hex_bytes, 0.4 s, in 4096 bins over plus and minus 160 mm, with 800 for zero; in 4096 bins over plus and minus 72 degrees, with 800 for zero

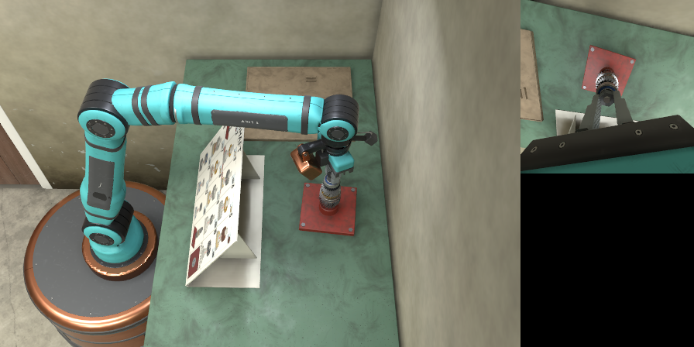R 139 1220 810, 0 100 0, 36 0 -93, 23. Base. Camera 1399, -3 83 56, 100 4 0

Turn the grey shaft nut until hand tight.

800800800800800800A6A800800800
